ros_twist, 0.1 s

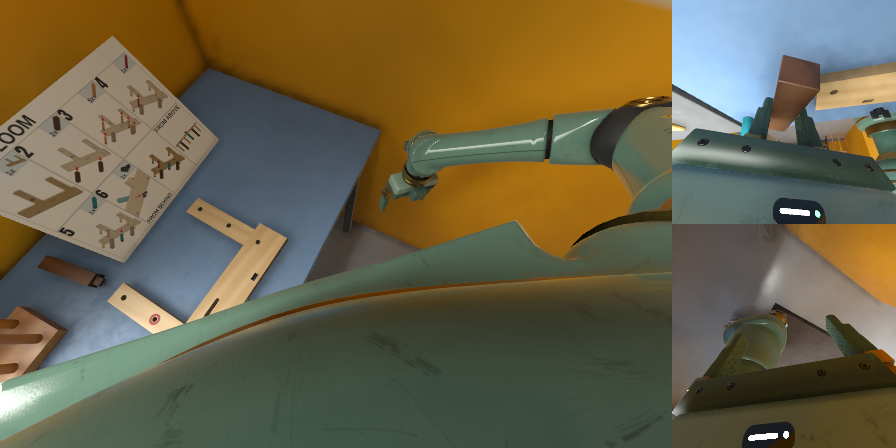R 378 -288 -9, -2 1 -100, 1 -100 -1, 110. L 50 505 61, -43 -29 -85, 34 -93 15, 31. Base. Camera 111 5 628, 37 -13 -92, -30 -95 2

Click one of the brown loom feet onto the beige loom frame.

right_twist: {linear: {x: 0.000, y: 0.000, z: 0.000}, angular: {x: 0.00, y: 0.00, z: 0.00}}
right_gripper: {position: 0.110}
left_twist: {linear: {x: 0.007, y: -0.059, z: 0.020}, angular: {x: -0.51, y: -0.68, z: -1.00}}
left_gripper: {position: 0.021}
cmd_vel: {linear: {x: 0.000, y: 0.000}, angular: {z: 0.00}}
